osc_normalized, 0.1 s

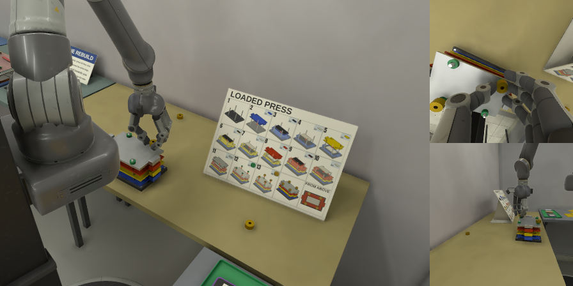R 393 135 123, 6 -9 -99, 60 -79 11, 21, tips 0 -22 176, 30 13 176, 0 23 179, -30 13 176. Base. Camera -145 -646 794, 60 55 -58, 71 -70 7

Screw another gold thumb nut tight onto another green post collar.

[0.003, 0.001, -0.003, 0.003, -0.001, -0.316, 0.91, 0.000, -0.010, 0.006, 0.000, 0.006, 0.003, 0.000, 0.009, 0.001, 0.000, 0.006, 0.003, 0.000, 0.000, 0.000]
